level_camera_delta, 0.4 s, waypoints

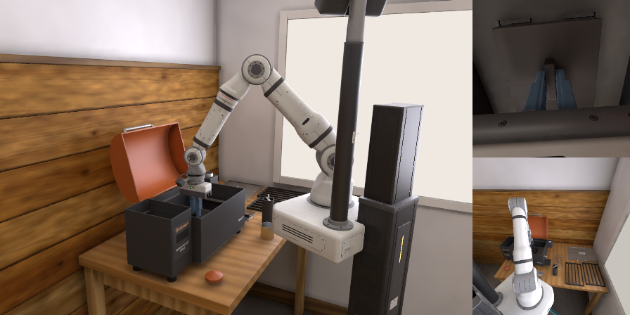R -143 513 1229, 1 100 -1, -90 1 44, 12. Base. Camera 631, 0 23 97, 100 -2 0

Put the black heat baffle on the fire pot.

R500510500500500500489 B500500500
